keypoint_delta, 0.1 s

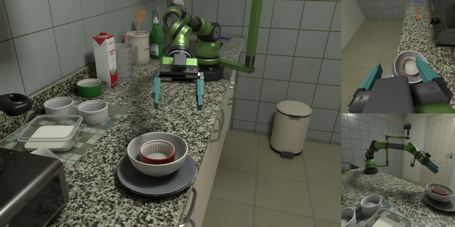R 18 292 644, -3 59 -81, -100 -4 0, 94. Camera 476, 0 45 90, 100 0 0

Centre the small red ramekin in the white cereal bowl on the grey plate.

done
